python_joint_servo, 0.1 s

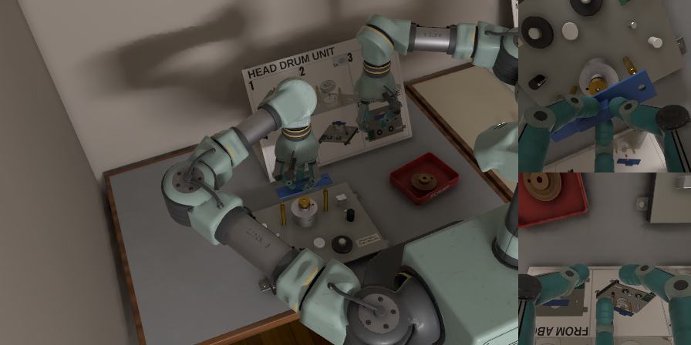R joints 105 19 -98 75 -111 111 142, 573 -98 175, 0 0 -100, 54 84 0, 33, tips 0 -25 147, 21 12 146, -21 12 146. L joints 101 33 -89 103 139 -116 16, 484 139 162, 0 0 -100, 6 100 0, 12, tips 0 14 146, 12 -8 145, -12 -7 145. Torso joints 269. Base. Camera -285 462 1066, 66 -20 -72, -38 -92 -9
right.servo_j([1.837, 0.336, -1.713, 1.311, -1.944, 1.929, 2.481])
right.gripper.move(0.033)
right.move_thumb(0.000, -0.025, 0.147)
right.move_index(0.021, 0.012, 0.146)
right.move_middle(-0.021, 0.012, 0.146)
left.servo_j([1.756, 0.570, -1.552, 1.795, 2.419, -2.029, 0.276])
left.gripper.move(0.012)
left.move_thumb(0.000, 0.014, 0.146)
left.move_index(0.012, -0.008, 0.145)
left.move_middle(-0.012, -0.007, 0.145)
torso.move(0.269)
base.move(0.000, 0.000, 0.000)

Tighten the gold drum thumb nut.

right.servo_j([1.837, 0.336, -1.713, 1.310, -1.944, 1.929, 2.480])
right.gripper.move(0.052)
right.move_thumb(0.000, -0.037, 0.146)
right.move_index(0.032, 0.018, 0.146)
right.move_middle(-0.032, 0.018, 0.146)
left.servo_j([1.710, 0.574, -1.552, 1.803, 2.365, -2.006, 0.275])
left.gripper.move(0.000)
left.move_thumb(0.000, 0.006, 0.142)
left.move_index(-0.005, -0.001, 0.135)
left.move_middle(0.006, -0.001, 0.135)
